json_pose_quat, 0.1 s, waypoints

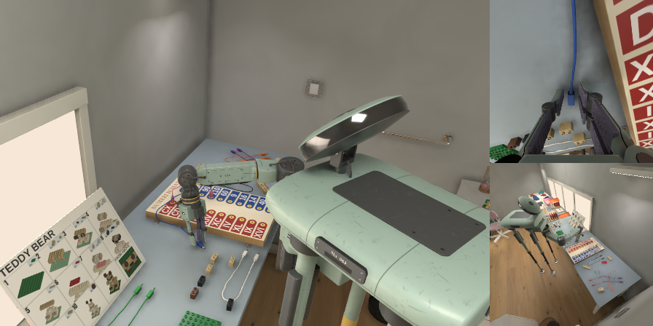R 654 68 803, -25 -3 -97, 12 -99 0, 26. Base. Camera -331 706 1749, 67 -57 -47, -61 -79 7
{"arm": {"position": [0.654, 0.068, 0.803], "rotation": [0.007, 0.990, 0.058, -0.129], "gripper": 0.026}, "base": [0.000, 0.000, 0.000]}

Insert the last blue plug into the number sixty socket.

{"arm": {"position": [0.653, 0.068, 0.803], "rotation": [0.006, 0.990, 0.059, -0.130], "gripper": 0.000}}
